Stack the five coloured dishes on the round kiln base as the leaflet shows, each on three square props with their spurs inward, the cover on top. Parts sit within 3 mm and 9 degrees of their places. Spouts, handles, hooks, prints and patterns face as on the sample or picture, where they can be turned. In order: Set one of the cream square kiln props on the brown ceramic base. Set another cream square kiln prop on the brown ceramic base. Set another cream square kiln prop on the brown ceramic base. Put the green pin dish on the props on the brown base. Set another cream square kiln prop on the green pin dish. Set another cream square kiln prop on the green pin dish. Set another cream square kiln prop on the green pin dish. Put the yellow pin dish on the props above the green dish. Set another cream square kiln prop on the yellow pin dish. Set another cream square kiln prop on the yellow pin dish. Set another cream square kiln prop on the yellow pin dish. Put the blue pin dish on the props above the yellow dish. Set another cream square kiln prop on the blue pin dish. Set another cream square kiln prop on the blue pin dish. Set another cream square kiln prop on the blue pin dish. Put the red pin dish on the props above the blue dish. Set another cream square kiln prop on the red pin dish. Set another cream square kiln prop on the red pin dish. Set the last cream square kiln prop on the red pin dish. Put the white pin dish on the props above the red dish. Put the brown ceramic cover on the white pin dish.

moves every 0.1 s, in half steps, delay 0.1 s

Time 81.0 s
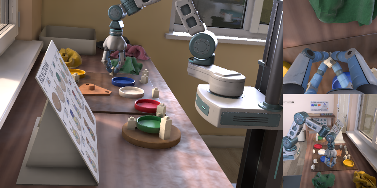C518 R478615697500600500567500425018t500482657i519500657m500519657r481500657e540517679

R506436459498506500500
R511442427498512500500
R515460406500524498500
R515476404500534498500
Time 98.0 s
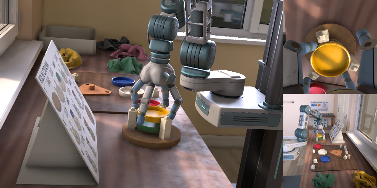C518 R519606538500600500410500543095t500445657i597500655m500559658r403500656e550511597

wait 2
Rt500505500i502500500m500490500r499500500
Rt500490501i508500496m500509501r492500496
Rt500461497i517500490m500531497r484500490
Rt500445488i521500486m500546492r479500486
Rt500452484i518500487m500549484r483500487
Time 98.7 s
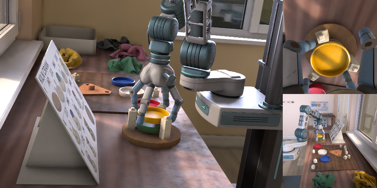C518 R519606538500600500410500543104t500439658i601500654m500563658r399500654e549511597

Rt500472486m500534485
Rt500486491m500521487
Rt500493495r498500498
hold
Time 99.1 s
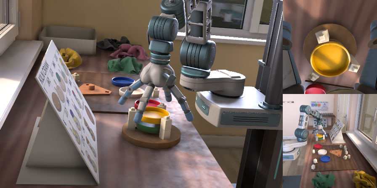C518 R519606538500600500410500543161t500382642i621500640m500617643r379500640e549511597

R500496502t500512507i487500508m500488508r513500508
R500486502r513500509
R503468508t500511507i488500508m500488508r513500508
R504450518t500511507i490500506m500492505r509500506
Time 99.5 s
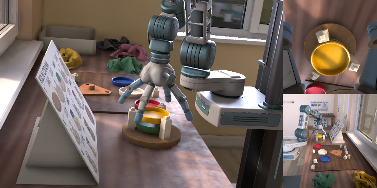C518 R519606538500600500410500543161t500385644i616500643m500615644r385500643e550511597

R502446542t500512508i487500509m500486509r513500509
R499458576t500511507i488500508m500487508r511500507
R498478601t500510505i489500506m500487506r512500506
R497494611t500510503i487500504m500487503r514500503
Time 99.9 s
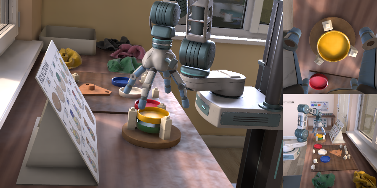C518 R520596547500600499410500543161t500401654i600500654m500599655r401500654e553508608

R497504613t500509502i488500502m500489501
R495508613502502500500t500514501i487500501m500487501r513500501
R495508613t500512500i488500500m500488500r512500500e522502584
R495508613t500511500i489500500m500488500r511500500
